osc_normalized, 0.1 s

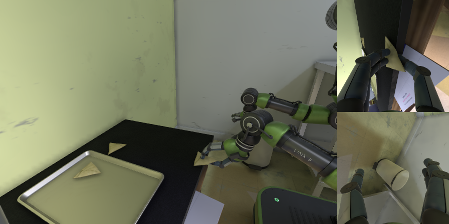R 366 -343 540, 26 -59 -76, 50 -59 63, 126, tips 0 -75 146, 12 74 147, -12 74 147. L 473 82 587, 82 0 -57, -57 0 -82, 12, tips 0 14 147, 12 -14 148, -12 -17 148. Camera 386 593 1003, 41 -83 -39, -91 -42 -4

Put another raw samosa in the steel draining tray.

[0.000, 0.000, 0.000, 0.000, 0.000, 0.000, -1.00, 0.000, 0.000, 0.000, 0.000, 0.000, 0.000, 0.000, 0.000, 0.000, 0.002, -0.001, 0.016, 0.000, 0.000, 0.000, 1.00, 0.000, 0.000, 0.000, 0.000, 0.000, 0.000, 0.000, 0.000, 0.000]
